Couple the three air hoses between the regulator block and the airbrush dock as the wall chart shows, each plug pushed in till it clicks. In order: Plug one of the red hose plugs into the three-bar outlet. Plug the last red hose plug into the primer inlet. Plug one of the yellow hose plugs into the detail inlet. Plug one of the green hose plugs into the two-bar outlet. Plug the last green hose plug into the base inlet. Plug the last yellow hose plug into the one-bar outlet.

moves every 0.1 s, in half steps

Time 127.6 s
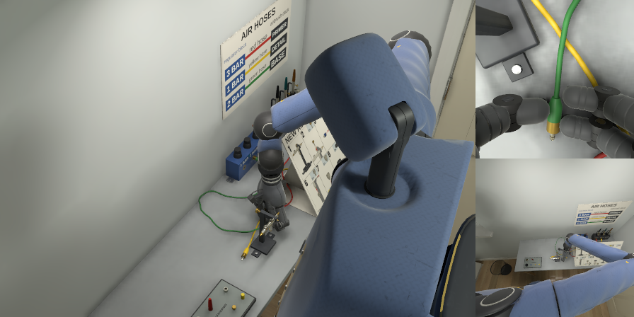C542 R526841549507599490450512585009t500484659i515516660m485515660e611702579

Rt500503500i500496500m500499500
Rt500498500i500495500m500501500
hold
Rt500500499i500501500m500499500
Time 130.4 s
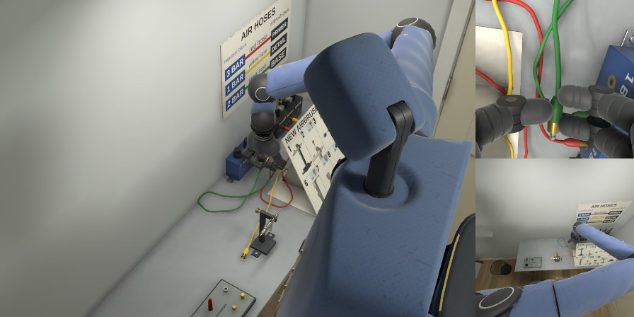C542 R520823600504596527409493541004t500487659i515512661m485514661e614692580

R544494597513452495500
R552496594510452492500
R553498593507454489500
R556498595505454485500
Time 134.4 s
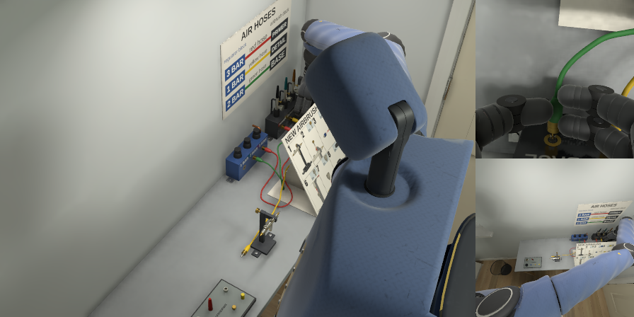C542 R561833680499600501449500414004t500487659i515512661m485514661e595705582

R492492501
R490494502
R486494503
R486494503
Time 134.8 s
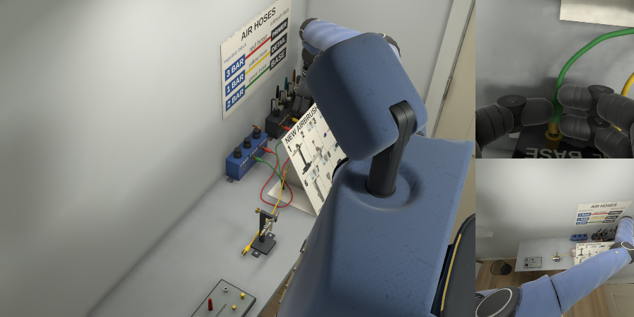C542 R560833681499600500449500414003t500487659i515512661m485515661e592706582

R486494503
R484494504
R481494505
R481496505
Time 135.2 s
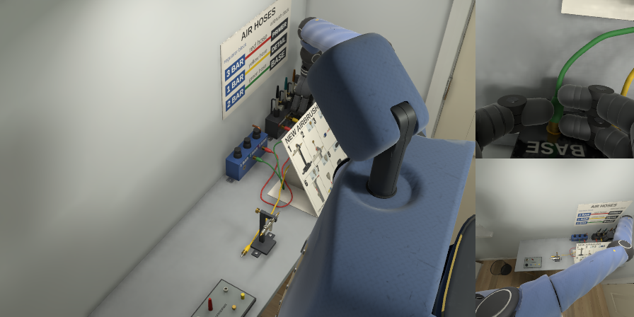C542 R559833682499600500449500414003t500488659i515512661m485515661e588707582

R479494506
R500496494500500500500
R502496493
R502496493500500500500
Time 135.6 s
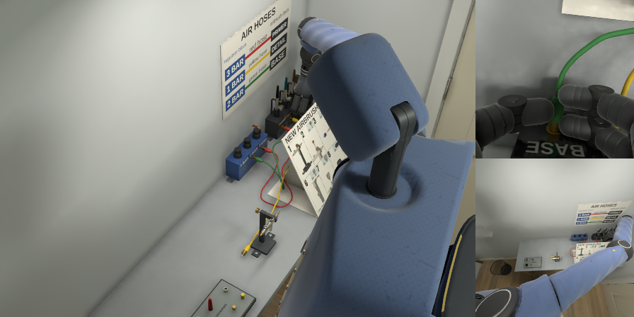C542 R559833682500600500450500414003t500488659i515512661m485515661e587707583

hold
hold
hold
R497494492501500502500
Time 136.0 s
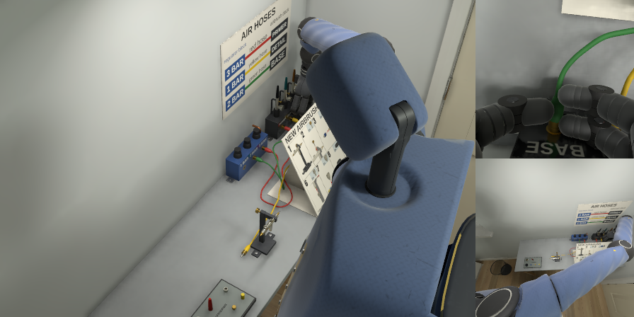C542 R559833682499600500450500414003t500488659i515512661m485515661e589707583

R501494491
R500494494
R496494495
Rt500513491i500489492m500486492
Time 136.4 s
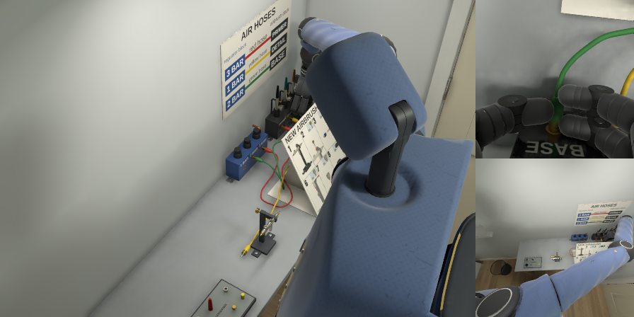C542 R559833682499600500449500414003t500488659i515512661m485515661e590707582

Rt500501497i500499497m500496497
Rt500492501i500506499m500504499
Rt500491501i500508499m500505499
Rt500491501i500508500m500506500
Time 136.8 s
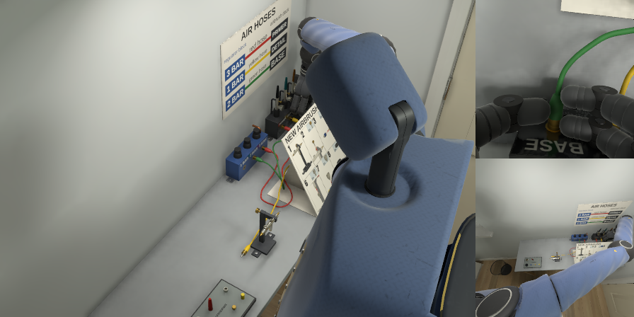C542 R559833682499600501450500414011t500482659i515516660m485516660e590707582

Rt500496500i500504500m500505500
Rt500499499i500501500m500504500
hold
Rt500501500
R503492490m500502501
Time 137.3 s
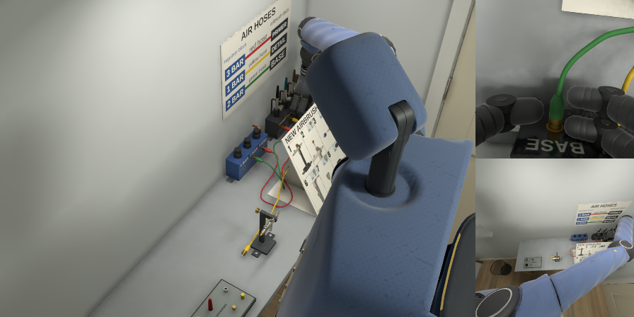C542 R559833682499600501450500414019t500478658i515520660m485520659e590707582

R507476485502500499500
R511458479506498500500
R507458472513494500500m500499500
R497470463518492502500m500498500
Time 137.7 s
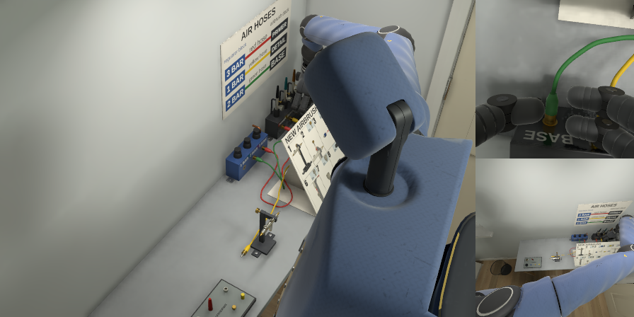C542 R560827679500600505452505413019t500479659i515520660m485522660e604698582

R485480459518490502500
R481480460518490502500
R473484450522486503500
R464486432528480500500
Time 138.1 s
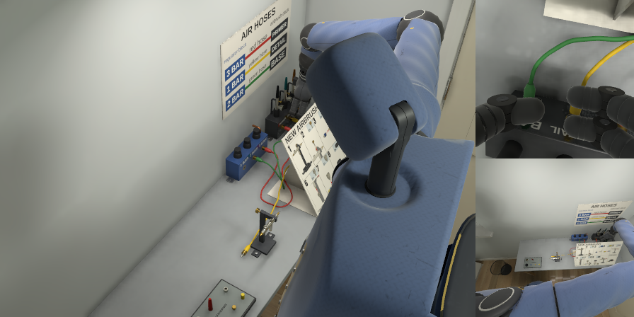C542 R555824671498598520459518411018t500479659i515520660m485520660e618685579

R456488414529476498500
R449488402526474497500
R448490398521472494500
R448490398514472491500
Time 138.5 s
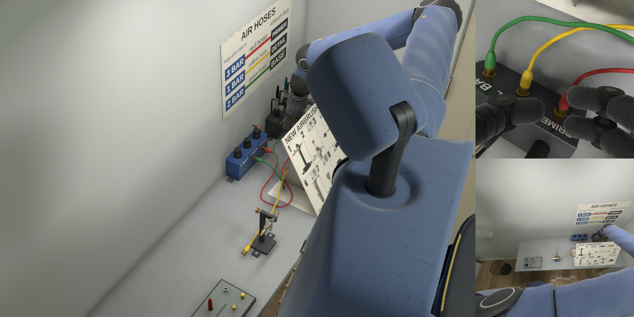C542 R545822653497592538477536410018t500479659i515520660m485520660e624675577

R449494395507472489500
R448494400502470489500
R444494399498468488500
R445494401498466488500
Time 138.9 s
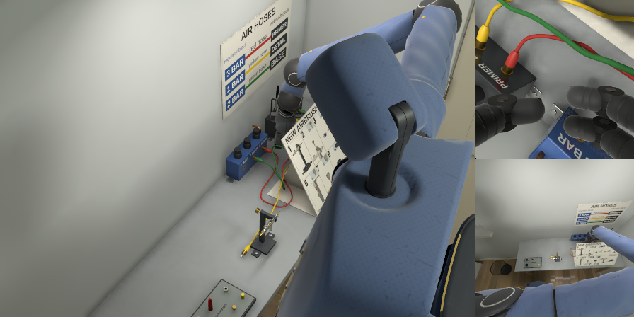C542 R533821632496592540500540408018t500479659i515520660m485520660e624676577

R444496399498466488500
R446496398497466486500
R446496394496466484500
R451498395496466482500
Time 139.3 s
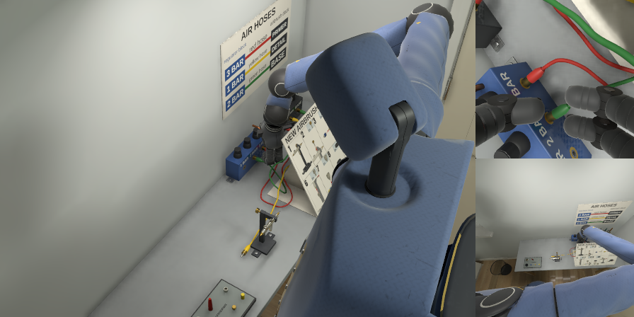C542 R522821611494593537528537411017t500479659i515518660m485520660e620683579

R455502395496466482500i500502501
R463504392498464484500
R472508389496464484500i500500501
R480508388494464485500i500499500
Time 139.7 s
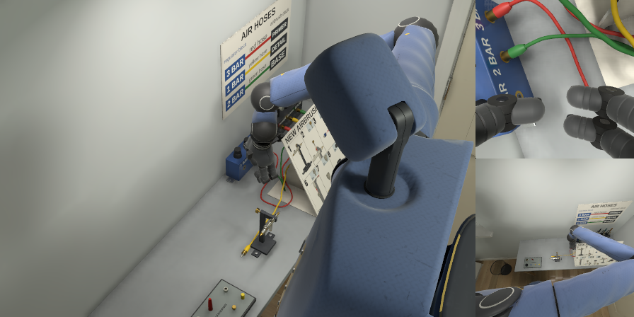C542 R513822589496594534554531421018t500479659i515520661m485520660e613693580

R489506389493462486500e476530505
R504504390486462490500i500500499
R516506392478464491500
R527518399467466491500
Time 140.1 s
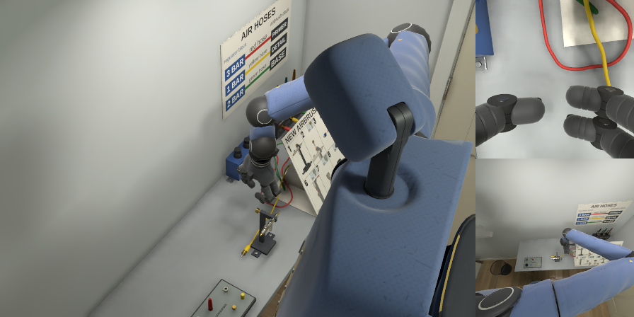C542 R513824566495597524575519437018t500479659i515519660m485520660e611697580

R531532410461470491500
R529544434468478493500
R525548457477486496500
R519544476
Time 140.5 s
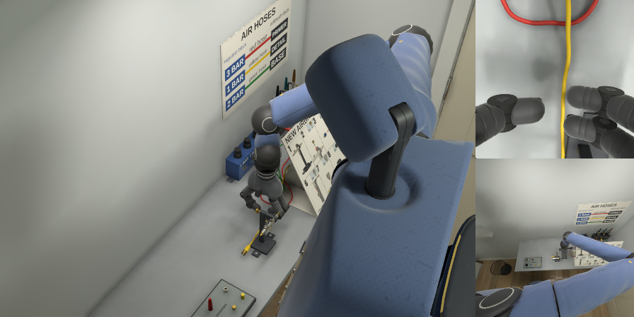C542 R518833551498600502586502449018t500479659i515520660m485520660e612698579

R512534487
R508516493498500501500
hold
hold
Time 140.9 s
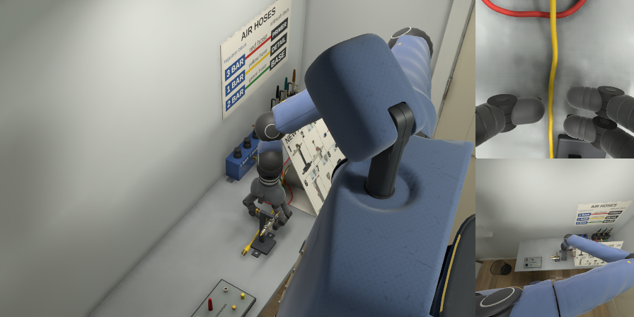C542 R520838549498600499586501449018t500479659i515520660m485520660e612699579

hold
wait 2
R499498498
R498502501498500501500
R496504501
